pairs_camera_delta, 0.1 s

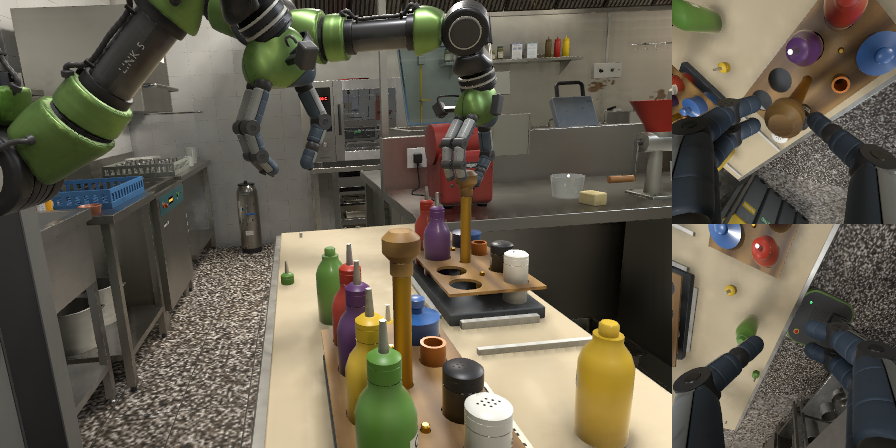R -60 -79 586, 5 97 23, -82 17 -54, 38, tips 0 -28 145, 12 27 147, -12 26 146. L 223 -84 809, -16 99 2, 73 10 68, 43, tips 0 31 145, 12 -29 147, -12 -29 147. Base. Camera 1238, -5 -97 -23

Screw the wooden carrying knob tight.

R: position x=+0 y=+0 z=+0 thumb thumb_x=+0 thumb_y=+0 thumb_z=+0 index index_x=+0 index_y=+0 index_z=+0 middle middle_x=+0 middle_y=+0 middle_z=+1 | L: position x=+0 y=+0 z=+2 rotation rx=-2.6 ry=-39.8 rz=-9.4 grip=+1 thumb thumb_x=+0 thumb_y=-1 thumb_z=+0 index index_x=+0 index_y=+0 index_z=+0 middle middle_x=+0 middle_y=+0 middle_z=+0 | base forward=+0 left=+0 turn_left=+0.0
